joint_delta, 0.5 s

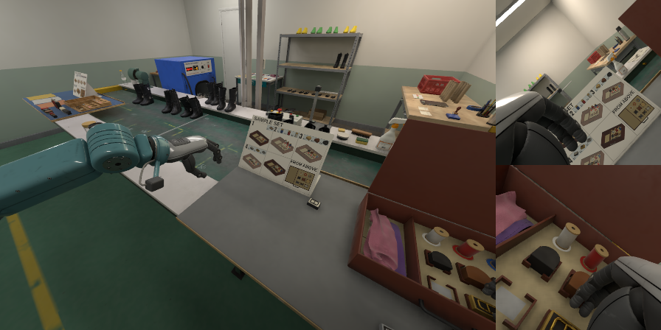R joints -37 32 56 113 51 -64 12, 244 -601 81, 9 8 -99, 80 -59 2, 40, tips 15 19 124, 21 75 126, 4 74 125. L joints 77 55 -67 121 60 -46 29, 500 108 304, 31 -28 -91, -66 62 -42, 41, tips 15 -19 124, 21 -75 125, 4 -75 125. Torso joints 392. Base. Head 0 37. Camera 129 0 592, 80 0 -60, 0 -100 0

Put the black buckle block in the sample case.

R492521535525520459520500t500501500i500500500m500500500 L500500500500500500500501t500499500i500501500m500500500 B500500500 E500500
